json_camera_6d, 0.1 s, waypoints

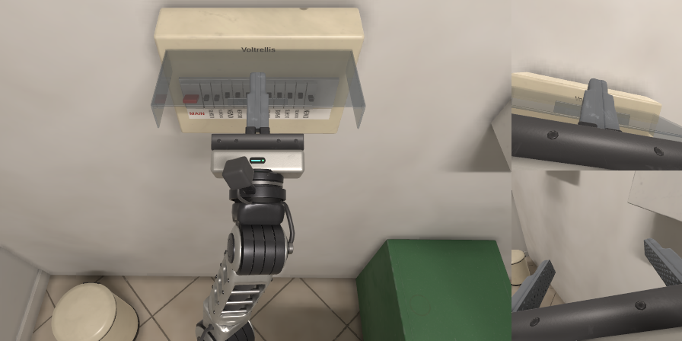R 614 173 679, -71 -50 50, 62 -78 9, 110. L 3 -112 477, 0 -98 18, 100 0 -1, 0. Camera 1902, -1 -53 -85
{"right": {"position": [0.614, 0.173, 0.679], "rotation": [-0.348, -0.369, -0.862, 0.617, -0.782, 0.086], "gripper": 0.110}, "left": {"position": [0.003, -0.112, 0.477], "rotation": [-0.014, -0.180, -0.984, 1.000, 0.001, -0.015], "gripper": 0.000}}

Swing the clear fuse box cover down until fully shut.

{"right": {"position": [0.614, 0.172, 0.680], "rotation": [-0.348, -0.369, -0.862, 0.617, -0.782, 0.086], "gripper": 0.110}, "left": {"position": [0.002, -0.099, 0.490], "rotation": [-0.014, -0.171, -0.985, 1.000, -0.001, -0.014], "gripper": 0.000}}
